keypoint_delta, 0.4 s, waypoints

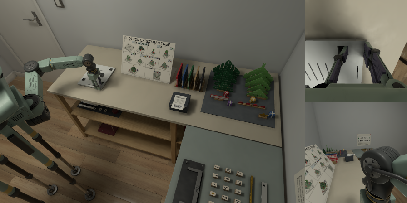R -510 1071 1066, 1 100 0, -33 0 -94, 41. Base. Camera 1097, -7 77 63, 100 9 0

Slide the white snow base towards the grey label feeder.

R497496467496501491502501509 B500500500
